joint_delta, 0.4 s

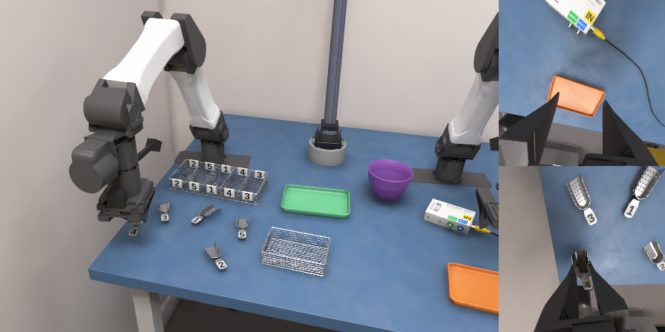R joints -10 29 81 69 90 -13, 410 -369 61, 0 0 -100, -6 100 0, 23. L joints 1 25 77 78 90 -1, 398 296 109, 0 -1 -100, 4 100 -1, 75. Camera 1067 -59 580, -86 -12 -50, -14 99 1

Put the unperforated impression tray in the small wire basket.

R658485507510505444490
